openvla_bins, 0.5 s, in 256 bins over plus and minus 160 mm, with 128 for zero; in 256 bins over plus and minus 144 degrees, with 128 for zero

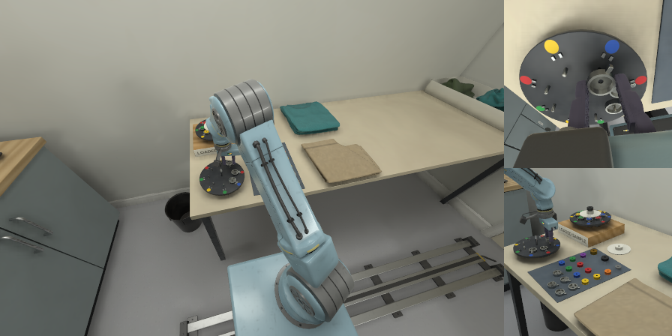R -118 -28 787, 0 67 75, 100 -4 4, 30. Camera 639, 0 -67 -74

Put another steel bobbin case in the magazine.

127 133 135 128 128 128 0
